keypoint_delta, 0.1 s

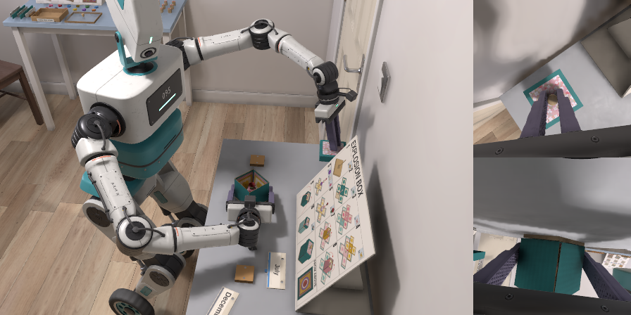R 40 1016 1026, 7 30 95, -100 0 8, 110. L 322 935 1157, 22 96 -15, -55 0 -84, 19. Base. Camera 1046, -1 65 76, 100 1 0

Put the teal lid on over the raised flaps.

R500500500496501500505501500 L471478485498501502497501491 B500500500
